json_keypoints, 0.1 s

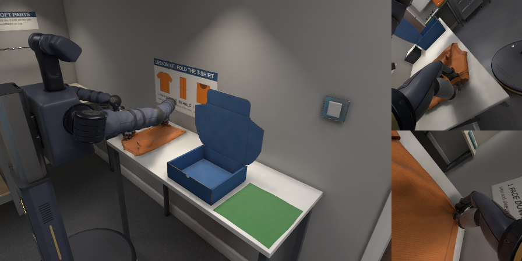R 679 124 837, 31 3 -95, 0 100 3, 0, tips 17 49 120, 21 62 126, 4 56 125, -13 53 121, -28 55 110. L 409 149 835, 0 -6 -100, 6 100 -6, 0, tips 17 -45 120, 22 -61 126, 4 -60 125, -13 -55 122, -28 -56 109. Base. Camera -269 -1077 1549, 64 63 -44, 70 -71 1
{"right": {"points": [642.1, 120.2, 950.7, 679.4, 114.1, 836.4, 679.4, 134.0, 837.1], "thumb": [17.0, 48.6, 119.8], "index": [20.6, 61.9, 125.9], "middle": [4.2, 56.4, 124.7], "ring": [-12.9, 53.2, 121.3], "little": [-27.9, 55.1, 109.7]}, "left": {"points": [408.9, 157.1, 954.8, 409.5, 159.6, 834.4, 408.3, 139.4, 835.7], "thumb": [17.4, -45.1, 120.3], "index": [22.2, -60.7, 125.7], "middle": [4.4, -59.8, 125.2], "ring": [-13.0, -54.5, 121.9], "little": [-28.0, -55.9, 109.5]}, "base": [0.0, 0.0, 0.000]}

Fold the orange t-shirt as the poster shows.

{"right": {"points": [643.8, 118.4, 944.0, 680.7, 110.9, 829.6, 680.7, 130.9, 830.1], "thumb": [18.9, 68.7, 108.7], "index": [19.5, 39.0, 116.9], "middle": [4.1, 47.6, 120.6], "ring": [-12.9, 52.7, 121.3], "little": [-27.9, 55.0, 109.7]}, "left": {"points": [409.5, 156.7, 950.3, 409.6, 159.6, 830.0, 408.5, 139.7, 831.1], "thumb": [19.3, -67.0, 109.2], "index": [20.3, -41.5, 118.3], "middle": [4.8, -50.0, 120.8], "ring": [-12.9, -53.9, 121.7], "little": [-27.9, -56.6, 109.5]}, "base": [0.1, 0.0, 0.000]}
